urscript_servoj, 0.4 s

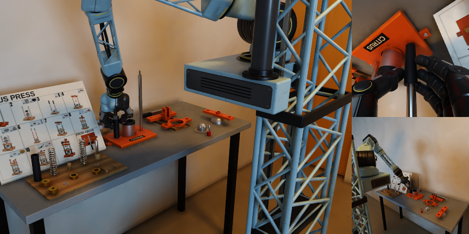R joints -61 66 -40 120 -24 -7 18, 652 140 106, 45 -32 -83, 63 78 4, 21, tips 0 -23 176, 30 17 178, 0 22 179, -30 19 178. Torso joints 615. Base. Camera -520 963 629, 66 -67 -34, -71 -71 1
servoj([-1.0685, 1.1511, -0.6997, 2.0914, -0.4217, -0.1204, 0.3141])
rq_move(220)
set_thumb([0.000, -0.023, 0.176])
set_index([0.030, 0.017, 0.178])
set_middle([0.000, 0.022, 0.179])
set_ring([-0.030, 0.019, 0.178])
set_torso([0.615])
set_base([0.000, 0.000, 0.0000])

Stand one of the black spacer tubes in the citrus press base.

rq_move(215)
set_thumb([0.000, -0.024, 0.176])
set_index([0.030, 0.019, 0.177])
set_middle([0.000, 0.024, 0.179])
set_ring([-0.030, 0.020, 0.177])
set_base([0.000, 0.000, -0.0001])
